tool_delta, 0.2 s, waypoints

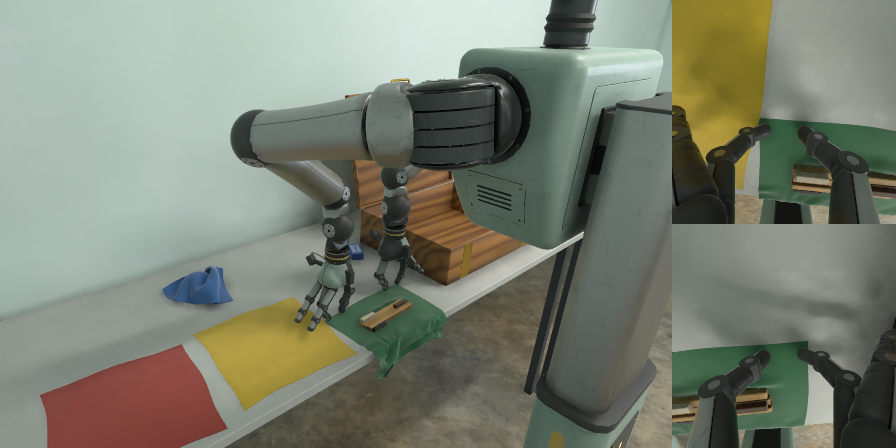R 168 662 1095, 2 100 1, 77 -2 64, 30, tips 0 -25 145, 23 102 129, 0 23 147, -23 99 132. L 9 662 952, -1 100 -2, 70 2 71, 30, tips 0 25 145, 23 -103 129, 0 -23 147, -23 -103 129. Base. Camera 684, 1 41 91, 100 -2 0

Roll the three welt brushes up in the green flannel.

R500500501500500500499t500500500i500501500m500500500r500504496 L500500502500500500501t500500500i500500500m500500500r500501500 B500500500
